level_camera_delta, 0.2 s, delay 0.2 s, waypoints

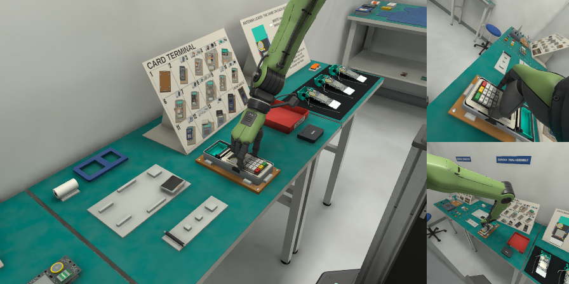R 98 572 740, 1 100 0, -62 0 -78, 34, tips 15 13 125, 15 82 125, 6 44 75, -10 40 66. Base. Camera 1443, 0 57 82, 100 0 0

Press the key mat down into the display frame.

R501501500499501501481t501507499i501492499m500500497r500500497 B500500500
